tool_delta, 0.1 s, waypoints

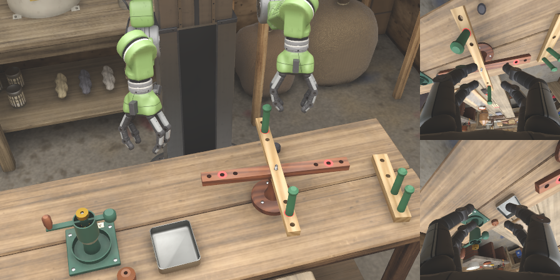R -167 1003 949, 4 94 -34, 92 -16 -35, 55, tips 19 -35 146, 18 36 147, -18 35 146, -18 -35 147. L 214 937 1029, 1 94 -33, 99 -4 -10, 44, tips 18 30 146, 18 -30 147, -18 -30 147, -18 30 147. Base. Camera 2003, 0 72 69, 100 0 0

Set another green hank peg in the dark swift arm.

R500501500500500500499t500500500i500500500m500501500r500499500 L488572525496500498499t500500500i500500500m500501500r500499500 B500500500
